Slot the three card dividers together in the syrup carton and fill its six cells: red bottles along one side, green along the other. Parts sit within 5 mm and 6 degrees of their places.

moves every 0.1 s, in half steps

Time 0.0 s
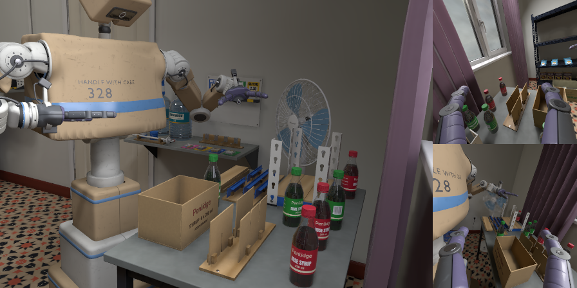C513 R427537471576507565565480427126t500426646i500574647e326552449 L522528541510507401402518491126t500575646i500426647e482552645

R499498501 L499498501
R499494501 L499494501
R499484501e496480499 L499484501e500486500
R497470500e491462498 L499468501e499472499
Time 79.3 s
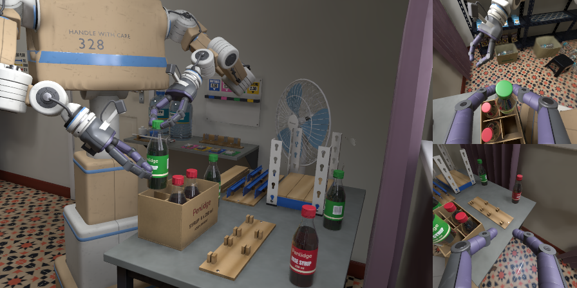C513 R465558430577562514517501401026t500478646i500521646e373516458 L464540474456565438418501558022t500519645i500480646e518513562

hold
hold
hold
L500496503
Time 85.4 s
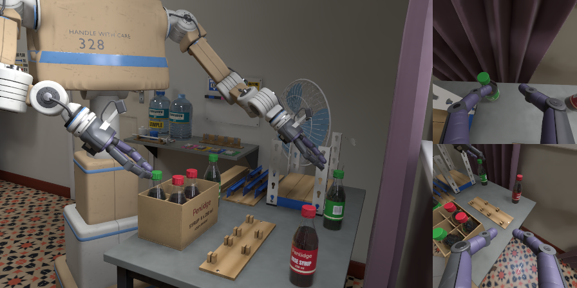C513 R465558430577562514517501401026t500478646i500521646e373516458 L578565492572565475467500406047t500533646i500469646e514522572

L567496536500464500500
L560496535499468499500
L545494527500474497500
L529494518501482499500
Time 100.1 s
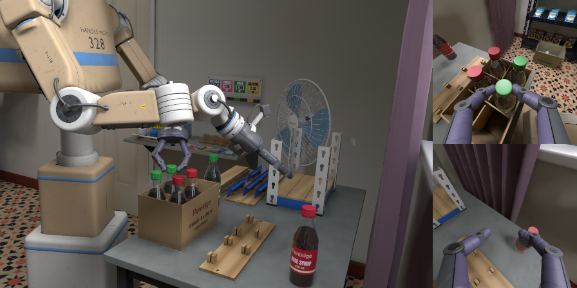C513 R540558444577562516521500402048t500468646i500532646e430528432 L471574490506564424400500492023t500519645i500479646e442529594

R527496457499524501500 L499488501t500502500i500498500e511492502
R538498445500530503500 L500476503t500504500i500496500
R541506442500532503500 L502454507t500511499i500490500
R535514446499530501500 L507438517500496500500t500512499i500490500
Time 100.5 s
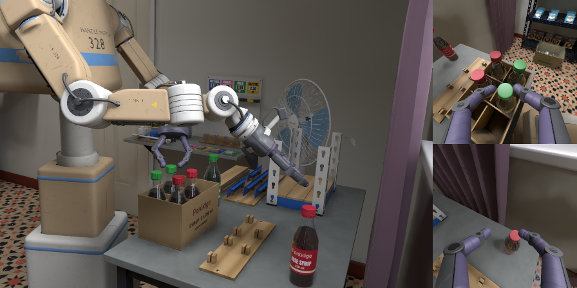C513 R549559432577564501500501400048t500468646i500532646e436524433 L471569490506565424400500492034t500525646i500474646e445527594

R521524465499520501500 L522440544499488499500t500508500i500494500
R506528487499510501500 L541452571499482499500
R499518499 L552466589497476500500t500500501
L553478590496476499500
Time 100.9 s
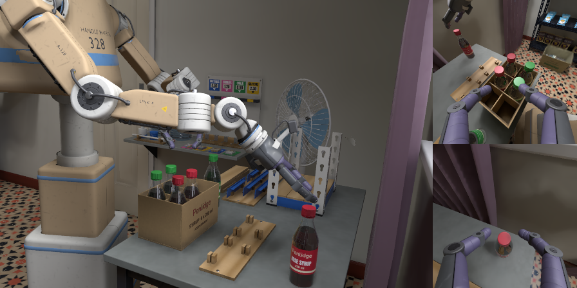C513 R552564427576565493491500400048t500468646i500532646e439522434 L480559503516564425402500479048t500533646i500468646e445525605

L550488585496476499500
L545494575497480500500
L537496560500484500500
L525498541500488500500e496490529
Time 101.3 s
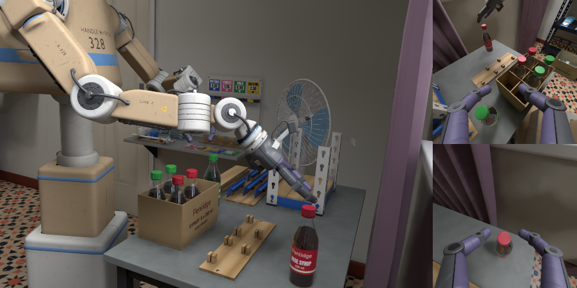C513 R552564427576564493490500400048t500468646i500532646e439522434 L489557518526562426406500466048t500533646i500468646e442525617

L511498521
hold
hold
L497498500
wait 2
L497498500
L496498499
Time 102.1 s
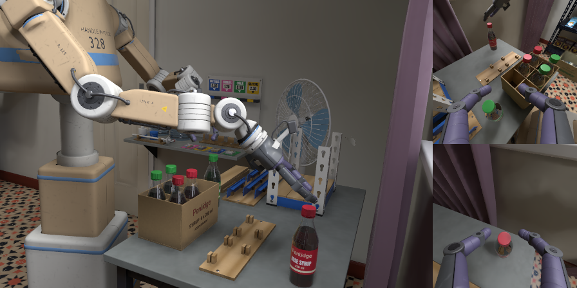C513 R552564427576564493490500400048t500468646i500532646e439522434 L492558522529562427407500463048t500533646i500468646e442524619

hold
L497498500
hold
hold
R497508500t500505500i500496500
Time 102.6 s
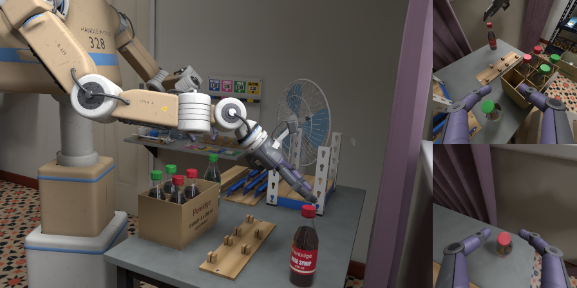C513 R552565427576564493490500400047t500468646i500532646e439522434 L492558522529562427407500463048t500533646i500468646e442524619

R496522502
R497532503t500505500i500496500
R497534503t500505500i500496500
R496528502499500499500t500505500i500496500
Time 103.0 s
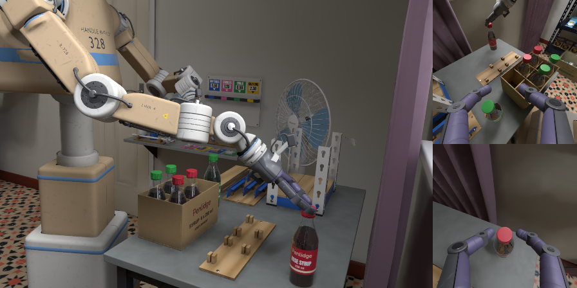C513 R552572427576564493490500400035t500475646i500527646e440521435 L492558522529562427407500463048t500533646i500468646e442524619

R496522502t500505500i500496500
R494512500t500505500i500496500
Rt500505500i500496500
Rt500499500i500496500
R497496500t500501500i500500501
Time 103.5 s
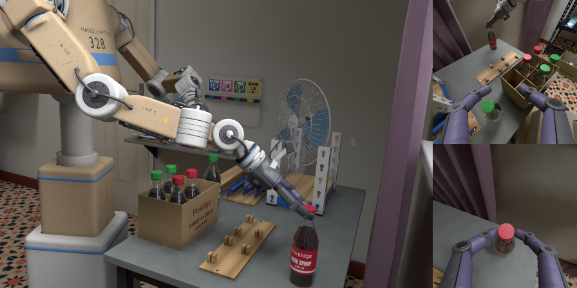C513 R552575427576564492490500400027t500480646i500523646e440521436 L492558522529562427407500463048t500533646i500468646e442524619

Rt500509497i500489497
Rt500518493i500478491
R496494502t500522491i500470486
R496478502t500520491
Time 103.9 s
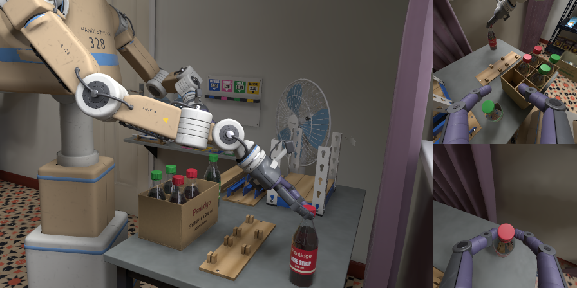C513 R552575427576564492490500400023t500482645i500521646e441521436 L492558522529562427407500463048t500533646i500468646e442524619

R497456500t500521491i500470486
R499428499t500520491e496498483
R496410504e500494482
R492398517500494500500e502494489
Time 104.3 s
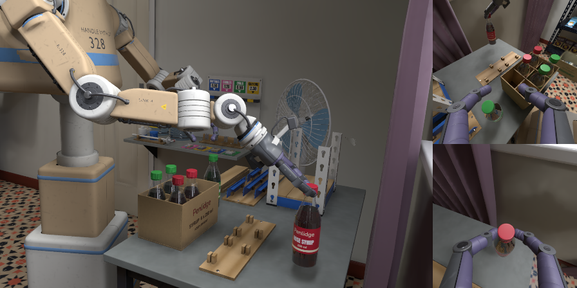C513 R552560427576564493491500400022t500482645i500521646e439522433 L492558522529562427407500463048t500533646i500468646e442524619

R488400532500486500500e505494497
R481422558500474500500
R475452579500464500500
R472470588500460500500
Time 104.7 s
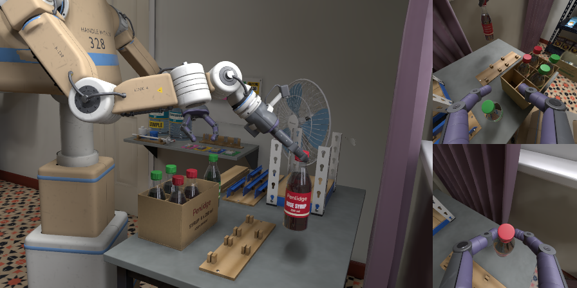C513 R547546440576564508511499401022t500482645i500521646e438523434 L492558522529562427407500463048t500533646i500468646e442524619

R473474591501460499500
R468478590503460500500e514494518
R465480590501460501500
R461480583501458501500
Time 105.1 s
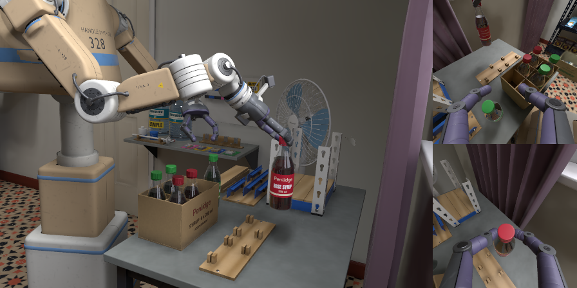C513 R542543457572564526535499406022t500482645i500521646e440523439 L492558522529562427407500463048t500533646i500468646e442524619

R455482580501458501500
R449484572503460500500
R443484570503458500500e511486485
R437486562501458501500e508482461
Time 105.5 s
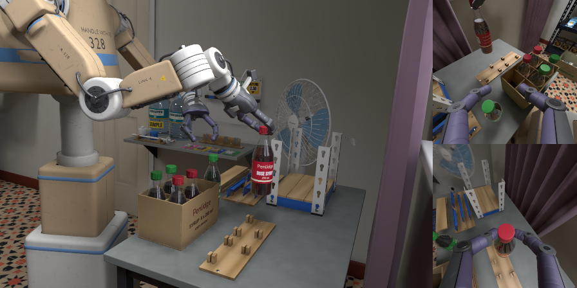C513 R530540474560564548563499423022t500482645i500521646e441521440 L492558522529562427407500463048t500533646i500468646e442524619

R431490556501458501500e503480449
R425492551501458501500e495480439
R419494546501458501500e492478440
R412496545501458501500e490478445
